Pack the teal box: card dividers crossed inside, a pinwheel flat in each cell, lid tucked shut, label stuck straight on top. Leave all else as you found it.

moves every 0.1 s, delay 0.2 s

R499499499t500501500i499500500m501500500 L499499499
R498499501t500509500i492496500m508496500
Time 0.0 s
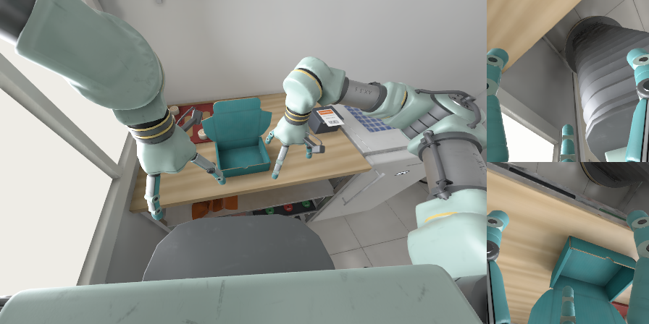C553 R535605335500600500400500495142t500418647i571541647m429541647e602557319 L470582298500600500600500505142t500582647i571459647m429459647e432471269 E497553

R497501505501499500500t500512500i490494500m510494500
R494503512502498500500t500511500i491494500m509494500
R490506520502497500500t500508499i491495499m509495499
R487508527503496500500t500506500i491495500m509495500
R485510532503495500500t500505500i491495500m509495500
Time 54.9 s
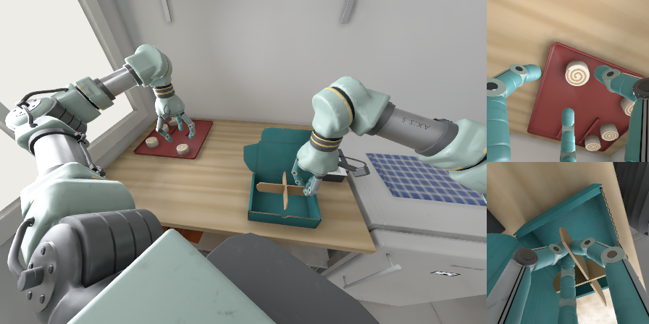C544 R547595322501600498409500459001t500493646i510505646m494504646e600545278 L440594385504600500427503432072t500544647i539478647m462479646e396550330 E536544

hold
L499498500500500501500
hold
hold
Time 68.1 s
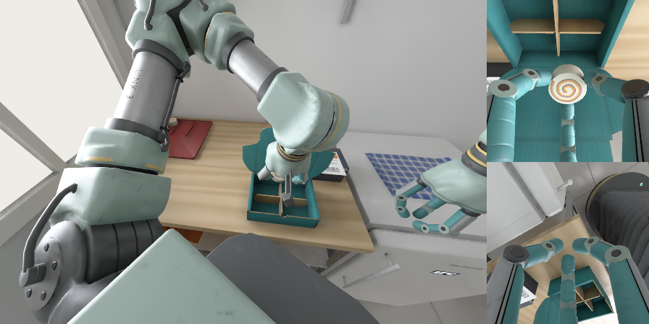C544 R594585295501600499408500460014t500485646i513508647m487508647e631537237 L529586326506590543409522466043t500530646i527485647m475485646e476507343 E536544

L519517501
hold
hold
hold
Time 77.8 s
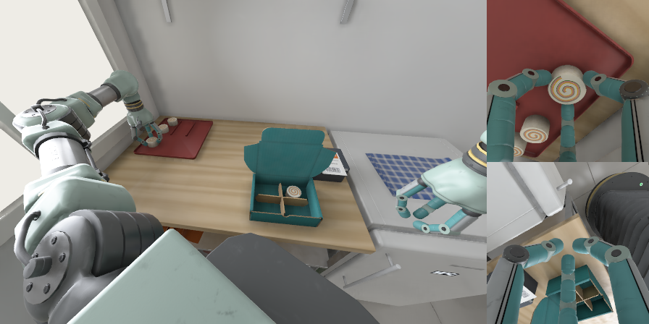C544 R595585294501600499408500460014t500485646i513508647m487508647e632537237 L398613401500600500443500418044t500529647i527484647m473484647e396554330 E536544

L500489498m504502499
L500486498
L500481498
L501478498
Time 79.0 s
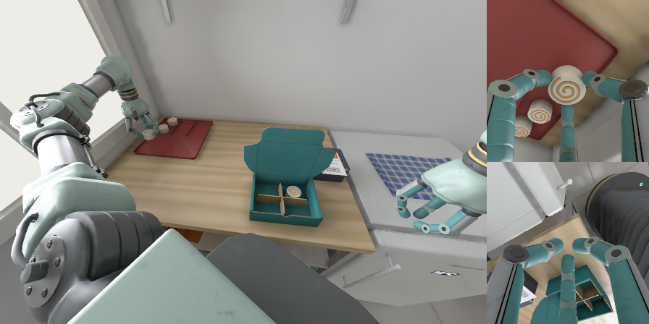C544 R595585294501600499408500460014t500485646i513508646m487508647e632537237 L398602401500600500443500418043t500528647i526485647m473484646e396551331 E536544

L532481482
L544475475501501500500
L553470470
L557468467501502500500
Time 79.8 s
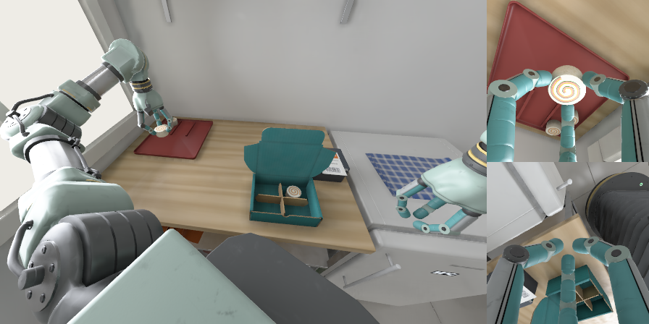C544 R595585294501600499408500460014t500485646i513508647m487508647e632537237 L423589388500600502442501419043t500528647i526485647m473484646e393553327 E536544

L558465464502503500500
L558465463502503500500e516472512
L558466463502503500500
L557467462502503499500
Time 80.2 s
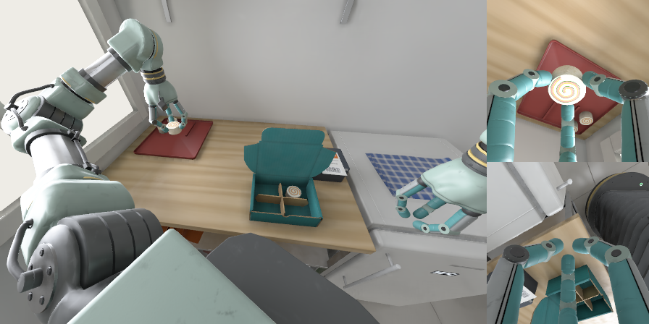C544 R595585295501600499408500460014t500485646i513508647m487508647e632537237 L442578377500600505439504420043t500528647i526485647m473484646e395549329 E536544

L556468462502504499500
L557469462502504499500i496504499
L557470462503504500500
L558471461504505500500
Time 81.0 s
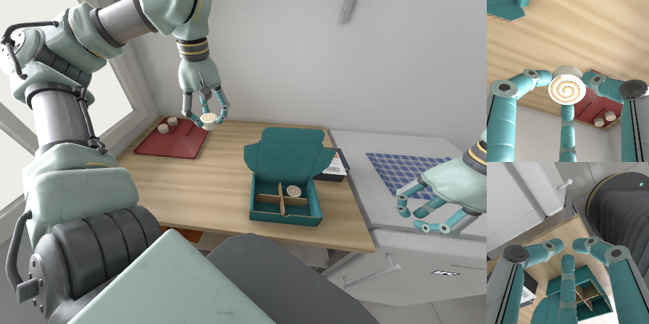C544 R594584295501600499408500460014t500485646i513508647m487508647e632537237 L480559353500599512432510427043t500528647i526485647m473484646e412523336 E536544

L561491459507509500500e559466508
L560499459507510500500e562472508
L558511461508511501500e565480509
L553524464509512501500e567487508
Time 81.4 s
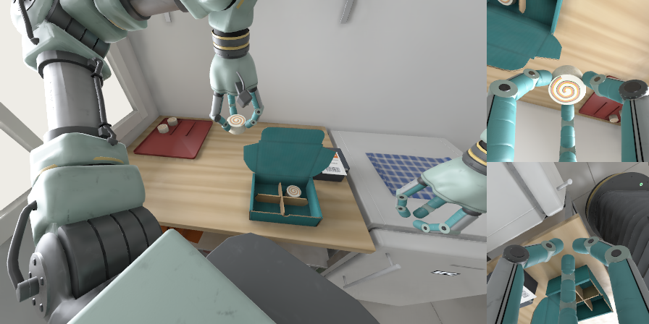C544 R594584295501600499408500460014t500485646i513508647m487508647e631537237 L500554340501598520426514434043t500528647i526485647m473484646e429509338 E536544

L544539470510512502500e564499511
L535550477511513502500e561510514
L523561486510512502500e554523517
L514566492510512502500e547532519
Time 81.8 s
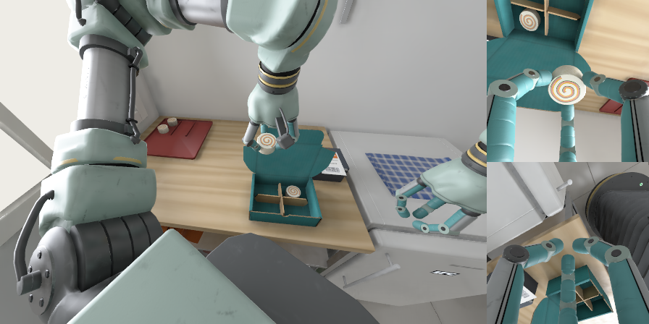C544 R594585295501600499408500460014t500485646i513508646m487508647e631537237 L518563329502595530418519446043t500528647i526485647m473484646e450504341 E536544

L505568498508510502500e539540520
L499566501508509502500e533543520
L497554502506507502500e526539516
L496540501504505502500
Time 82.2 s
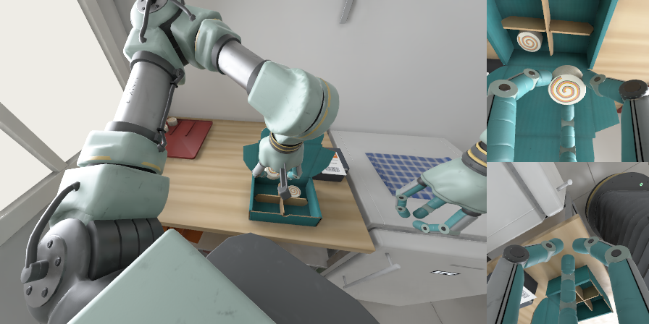C544 R594585294501600499409500460014t500485646i513508646m487508647e631537237 L523585327503592540411521459043t500528647i526485647m473484646e467512346 E536544

L497522500502503501500
hold
hold
hold
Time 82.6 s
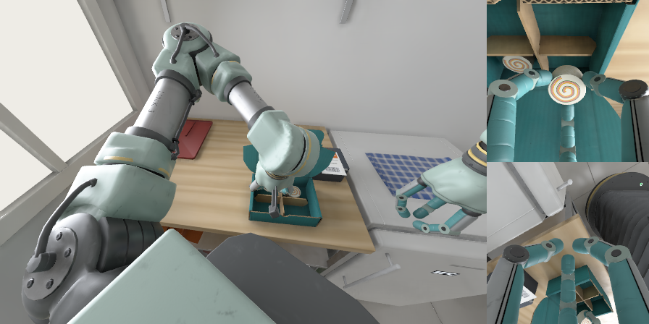C544 R594585294501600499408500460014t500485646i513508647m487508647e631537237 L522599328504590544409521465043t500528647i526485647m473484646e475522350 E536544

Li494503498
hold
hold
hold
L499499500
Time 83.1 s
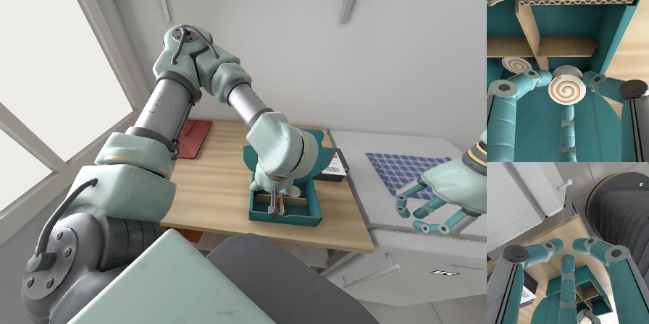C544 R594585294501600499408500460014t500485646i513508647m487508647e631537237 L522599328504590544409521466043t500528647i526485647m473484646e475523351 E536544

hold
hold
L499499500
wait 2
L499502500500499501500
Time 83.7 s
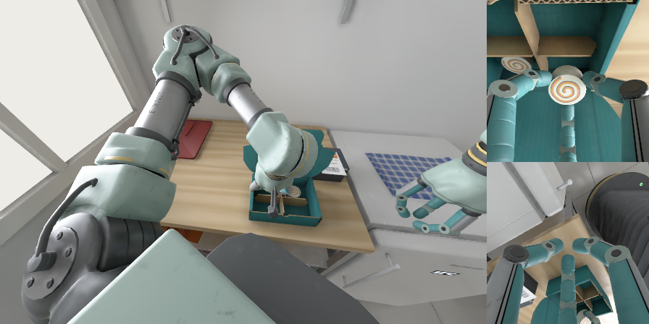C544 R594585294501600499408500460014t500485646i513508647m487508647e631537237 L522599329504590544409521465043t500528647i526485647m473484646e474523351 E536544

L499505502500499502500
L500510504500498503500
L500514506499497504500
L501515507499497504500
L500515506499497504500
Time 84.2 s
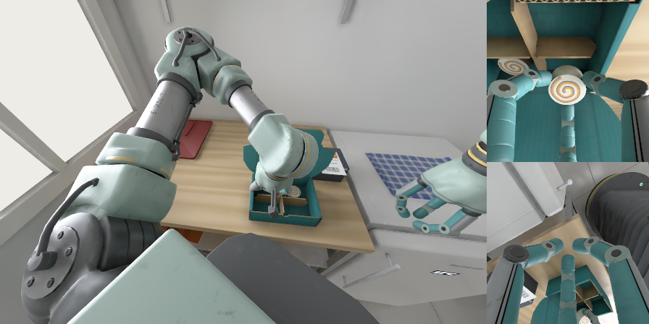C544 R594585294501600499408500460014t500485646i513508646m487508647e631537237 L522601329502590544409519464043t500528647i526485647m473484646e475524351 E536544

L500512504
L500509503
L500506502
L499504501t500497499i497503499m503502499
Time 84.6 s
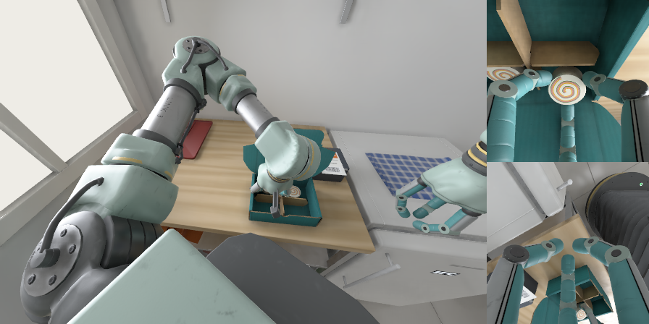C544 R594585294501600499408500460014t500485646i513508647m487508647e631537237 L522606332496590543409515461043t500528647i526485647m473484646e477528352 E536544

Lt500499500i499501500m501501500
L499501500t500501500i501500500m499499500
Lt500502500i502499500m498499500
Lt500503500i504498500m497498500
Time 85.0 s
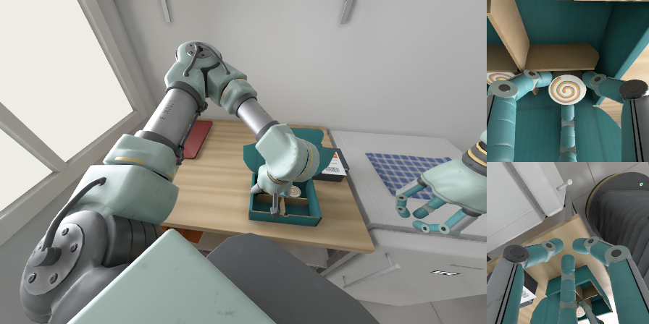C544 R594584294501600499409500460014t500485646i513508647m487508647e631537237 L522608332496590543409515461043t500529647i526485647m473484646e477529353 E536544

Lt500503500m497498500
Lm497498500
Li505498501m496498500
Li506498501
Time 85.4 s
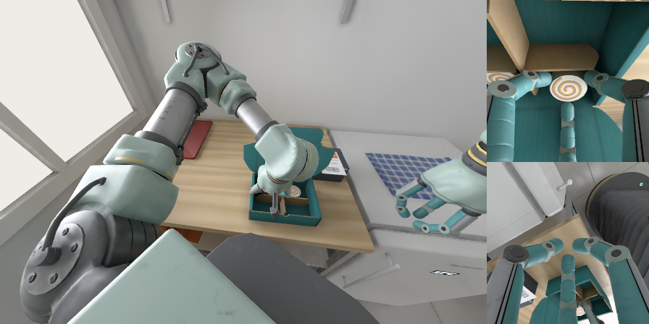C544 R594585295501600499408500460014t500485646i513508647m487508647e631537237 L522608332497590543409515461047t500532647i526484646m472483646e477530353 E536544

hold
Li506499500m496498500
hold
hold
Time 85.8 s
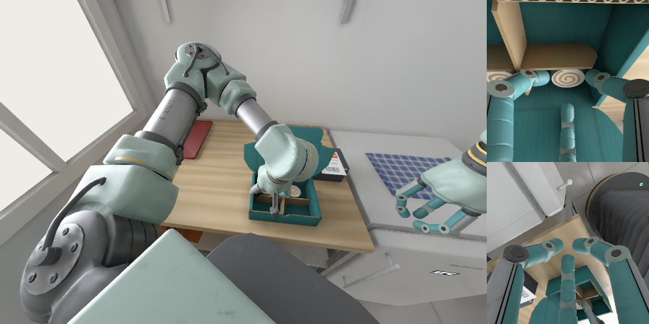C544 R594585295501600499408500460014t500485646i513508647m487508647e631537237 L522608332497590543409515461051t500533647i529482647m470482646e477530353 E536544

L499498499i505499501m496498501
L499495498
L499487495i505500501
L499478493t500505499i508499500m493497500e499486495
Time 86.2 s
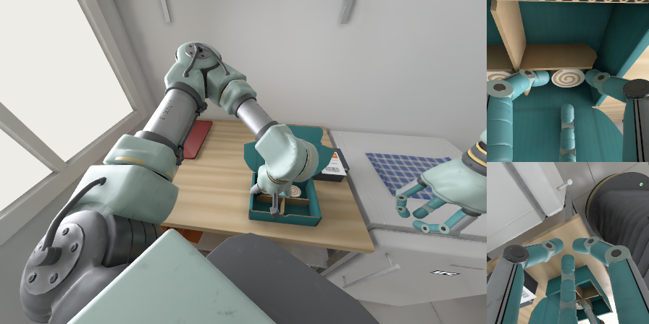C544 R594585295501600499408500460014t500485646i513508647m487508647e631537237 L522608332496590543409515461052t500533647i529482646m470482646e477530353 E536544

L499468490t500506499i504499499m494497500
L499460489500499499500t500505500i500499500m499500500
L501452489499498499500i498500500m503501500
L502446490499496499500i498500500m503502500
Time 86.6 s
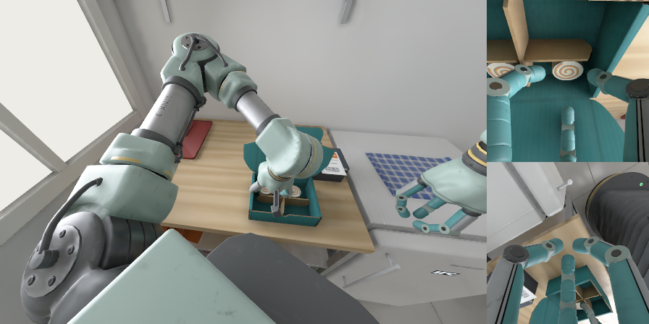C544 R594585294501600499408500460014t500485646i513508647m487508647e631537237 L522602331496590543409515461063t500537646i536481647m464479647e477525351 E536544

L503443491498495499500e485461481
L502441493498494498500i499500500e482464481
L498441497497493498500e476468482
L493442502498492498500e471471483
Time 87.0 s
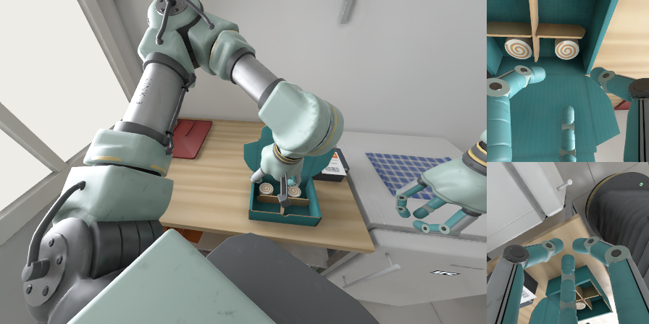C544 R594584294501600499408500460014t500485646i513508647m487508647e631537237 L522586328496591542411515458062t500539647i534481647m466480647e473511345 E536544

L485446509498492498500
L478452516498492498500
L469461524497492498500
L463470530497492498500
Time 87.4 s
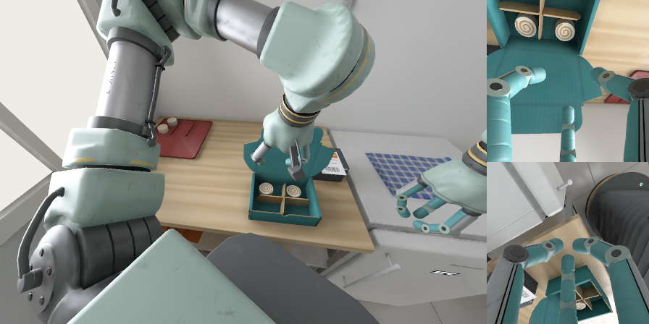C544 R594584295501600499408500460014t500485646i513508647m487508647e631537237 L521567328495592539415516450061t500539647i534481647m466481647e464500339 E536544

L459481534498493498500
L457489536498493498500
L456497537499494499500e452527507
L455502538499494499500
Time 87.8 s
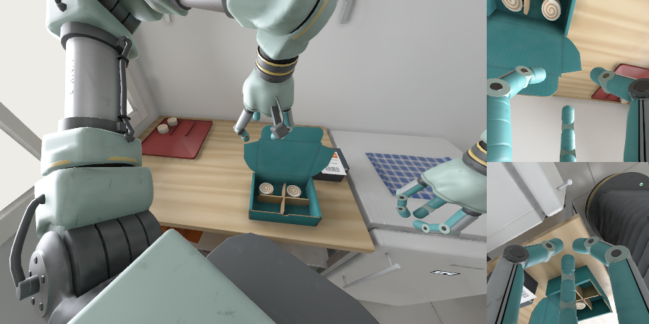C544 R594584295501600499409500460014t500485646i513508647m487508647e631537237 L510556337494593535420517442061t500539647i534481647m466481647e446499337 E536544

L455507538499495500500
L456510538499496500500
L456511537499496500500
L457513537499496500500
